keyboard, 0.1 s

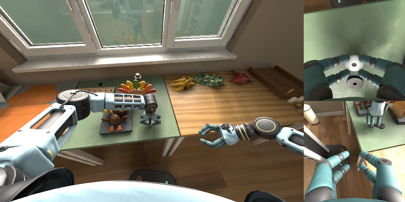R 254 500 172, -72 68 9, 11 -2 99, 23, tips 19 -20 131, 19 20 131, -19 20 131, -19 -20 131. L -10 623 313, 0 100 0, -100 0 2, 16, tips 19 16 108, 19 -16 108, -19 -16 109, -19 16 108. Base. Camera 634, 0 78 63, 100 0 0

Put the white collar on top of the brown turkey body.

R> x1 L> a7 r7 x15
